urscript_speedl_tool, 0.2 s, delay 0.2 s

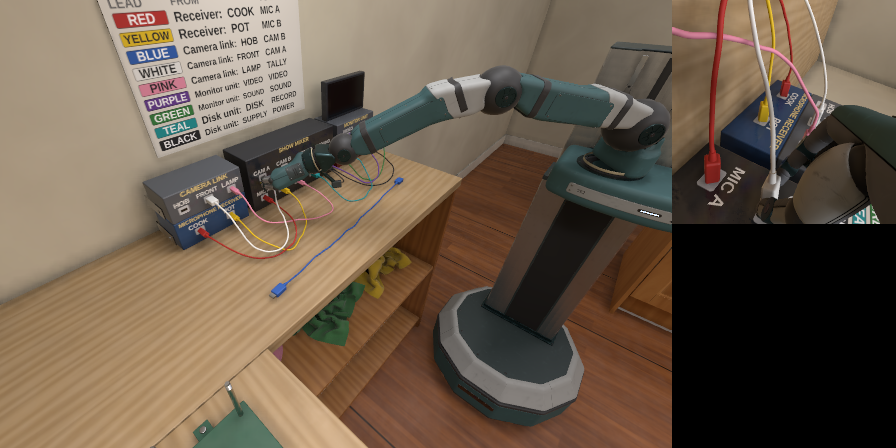R -188 439 751, -67 45 59, -65 3 -76, 8, tips 15 30 124, 16 60 125, 7 45 63. Base. Camera 540, 0 62 79, 100 0 0

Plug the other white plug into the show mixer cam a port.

speedl(in_tool([-0.001, -0.008, -0.001, -0.04, -0.32, 0.05]), a=5)
rq_move(255)
set_thumb([0.000, 0.000, 0.000])
set_index([0.000, 0.000, 0.000])
set_middle([0.000, 0.000, 0.000])
set_base([0.000, 0.000, 0.00])
